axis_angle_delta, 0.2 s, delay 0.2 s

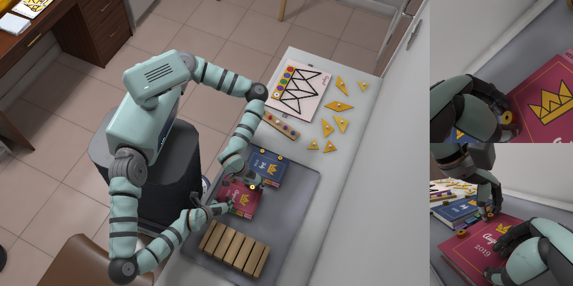R 373 -126 48, -15 69 -71, 97 22 1, 23, tips 13 22 104, 20 57 105, 5 57 105. L 470 -37 47, 1 0 -100, -99 -10 -1, 23, tips 13 -21 105, 20 -57 105, 5 -57 105. Base. Camera 547 -639 1438, -18 46 -87, 94 33 -2

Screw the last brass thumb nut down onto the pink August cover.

right position: 0.0 0.0 -0.4; rotation: -0.39 0.90 -0.21 0.5; gripper: 2.5; thumb: 0.0 0.0 0.0; index: 0.0 0.0 0.0; middle: -0.1 0.4 0.2
left position: 0.0 0.0 0.0; rotation: 0.60 0.63 -0.49 0.1; gripper: 1.1; thumb: 0.0 -0.8 0.0; index: 0.0 0.6 0.0; middle: 0.0 0.5 0.0
base: 0.0 0.0 0.0
